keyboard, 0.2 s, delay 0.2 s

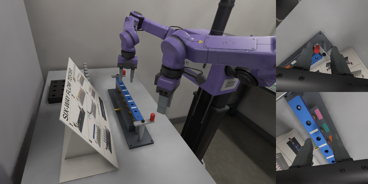R -24 379 729, -1 100 0, 100 1 4, 44. L 125 324 442, 1 100 0, -50 0 -87, 41. Base. Camera 534, 5 53 85, 100 -10 0

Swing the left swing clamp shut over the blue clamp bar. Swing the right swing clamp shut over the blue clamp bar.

R> a6 r2 w35 e8 L> a2 f14 w1
